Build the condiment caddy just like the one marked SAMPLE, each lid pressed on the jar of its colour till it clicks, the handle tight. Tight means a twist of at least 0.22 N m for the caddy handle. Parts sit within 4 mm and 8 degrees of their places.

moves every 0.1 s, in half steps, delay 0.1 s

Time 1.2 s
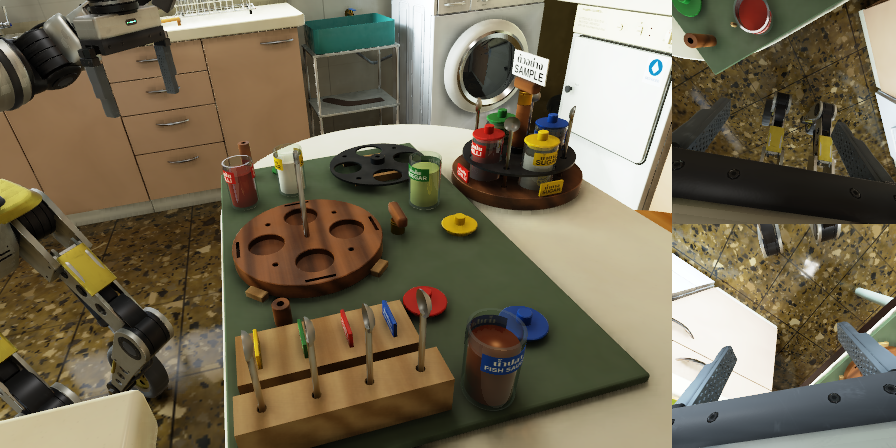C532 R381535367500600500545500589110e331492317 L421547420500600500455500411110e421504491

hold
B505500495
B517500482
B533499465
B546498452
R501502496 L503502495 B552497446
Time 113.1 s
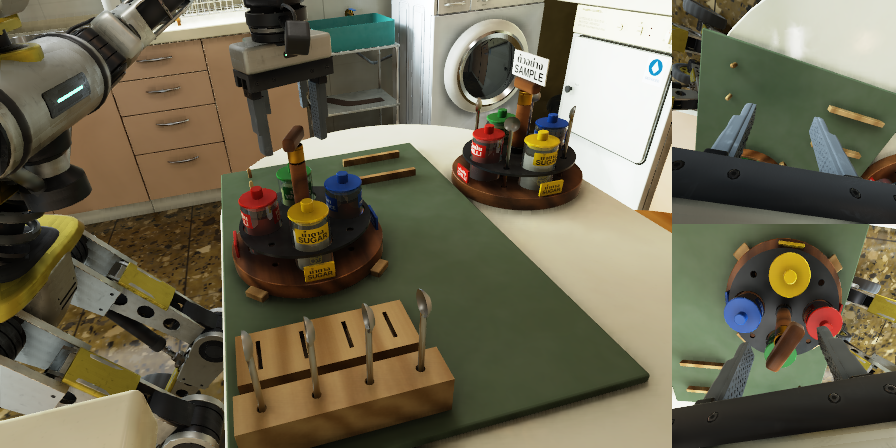C532 R482555386500600500422500437070e444486326 L471564455500600500595500531059e426506511

R500500500500388500500e517526486
R500500500500388500500
R500500500500388500500
R500502500500388500500
R500502500500388500500e514522491
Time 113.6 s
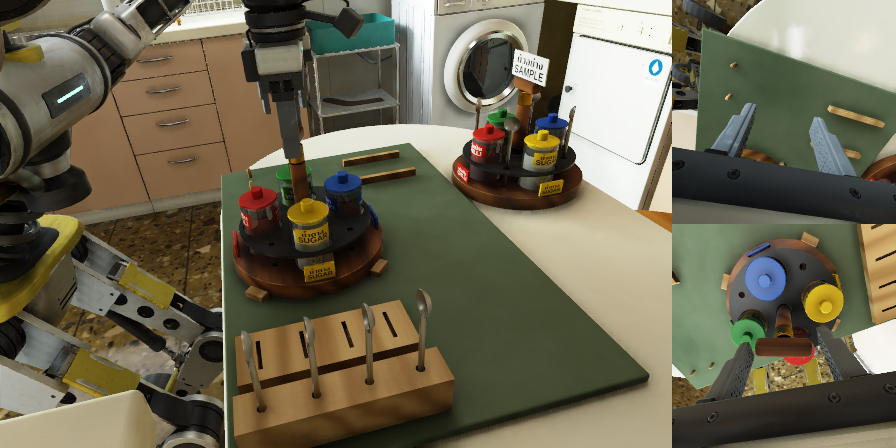C532 R482555385500600500517500401070e449493321 L470564455500600500595500531059e426506511

R500500500500388500500
R500500500500386500500
R500500500500388500500
R500500500500388500500e509520495
R500500500500388500500
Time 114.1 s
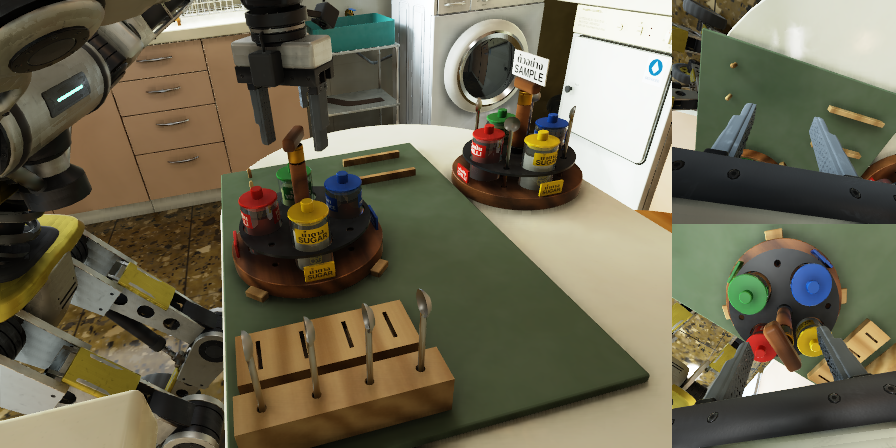C532 R482555385500600500594500466070e453500319 L470564455500600500595500531059e426506511

R500500500500388500500
R500500500500388500500
R500500500500388500500e508518500
R500500500500388500500
R500500500500388500500
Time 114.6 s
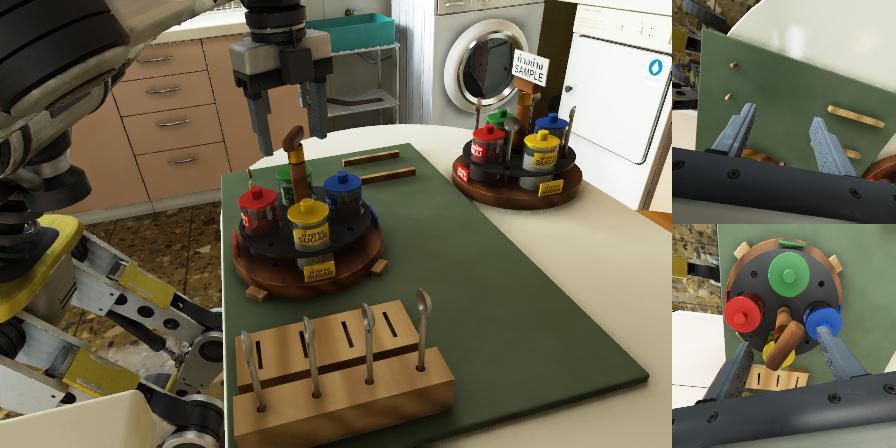C532 R482555385500600500576500564070e456506318 L470564455500600500595500531059e426506511

R500502500500386500500
R500500500500386500500e506514500
R500500500500388500500
R500500500500388500500
R500502500500388500500
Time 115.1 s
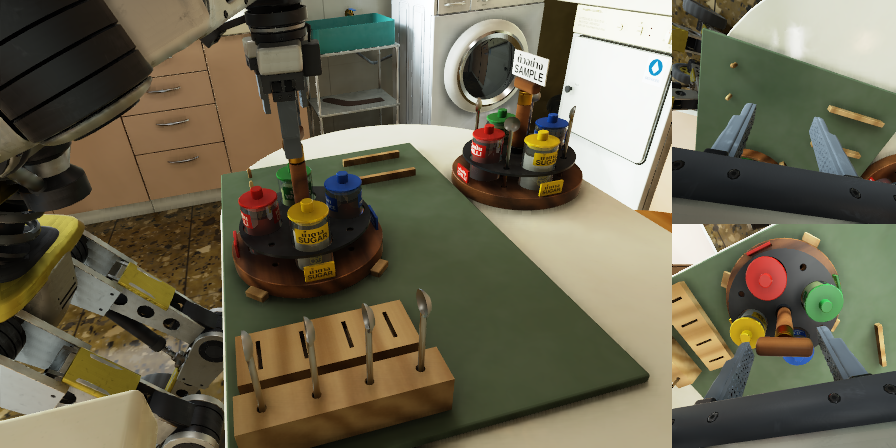C532 R482555385500600500482500598070e458511318 L470564455500600500595500531059e426506511

R500500500499396498500e505512503
R500500500499434498500
R498500501500476500500
hold
R500500500
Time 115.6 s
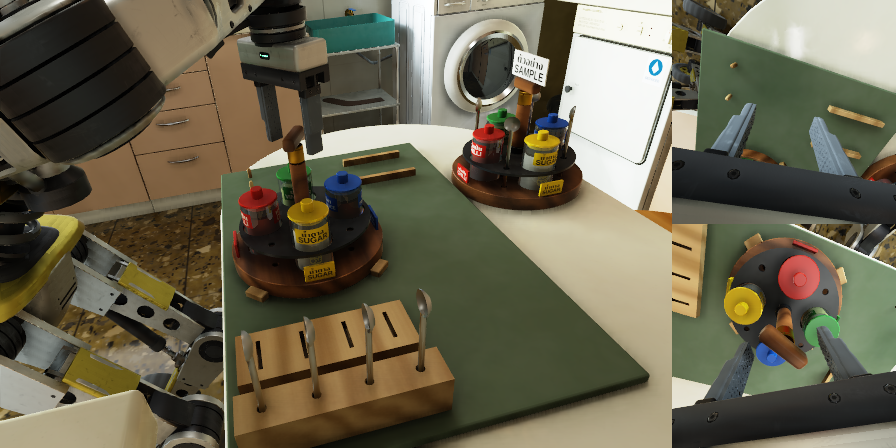C532 R482555385500600500428500570070e459514318 L470564455500600500595500531059e426506511

R500500500498500501460
R500500500498500501460
R500500500500500500460
R500500500502500499468
hold
hold
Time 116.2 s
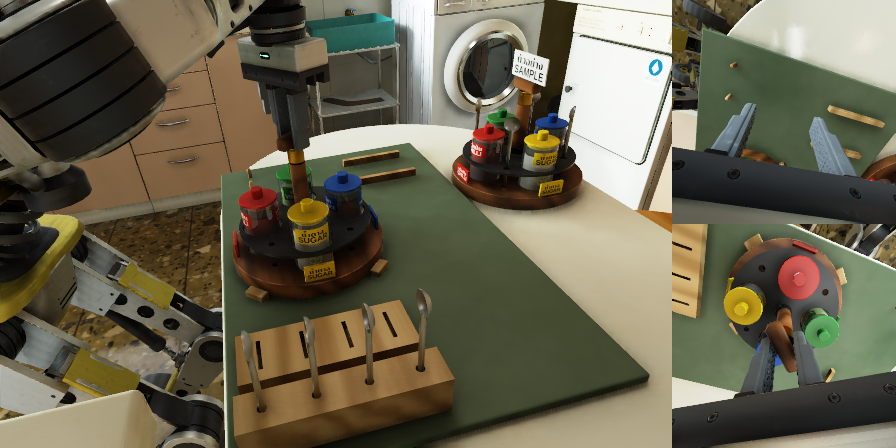C532 R482555385500600500428500570021e459514318 L470564455500600500595500531059e426506511

R500500500498508501500
R500500500498548501500
R500500500500588500500
R502500499500608500500e494482500
R502500499500612500500
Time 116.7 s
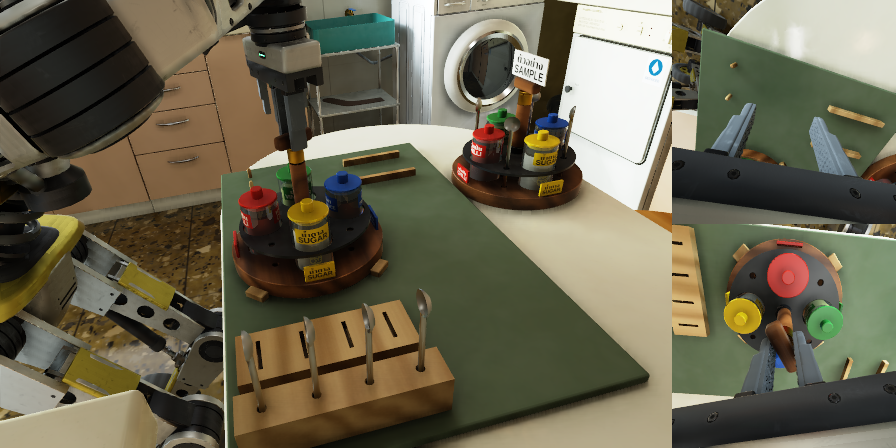C532 R482555385500600500456500590021e459513319 L470564455500600500595500531059e426506511

R502500499500612500500
R502500499500612500500e491478499
R502500499500614500500
R502500499499614498500
R502500499499612498500
